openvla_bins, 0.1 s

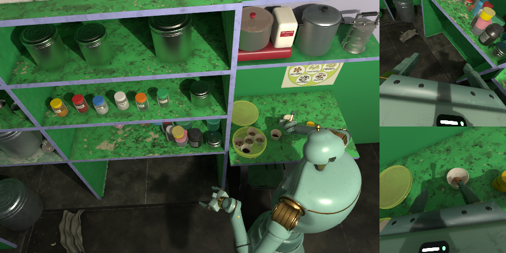R 662 -45 2043, 11 -27 96, 99 7 -9, 75. L 104 403 1699, -60 -8 80, 64 -65 41, 110. Base. Camera 1800, -6 -57 -82

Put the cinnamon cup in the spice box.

138 122 131 128 128 128 173 128 128 128 128 128 128 255 128 128 128
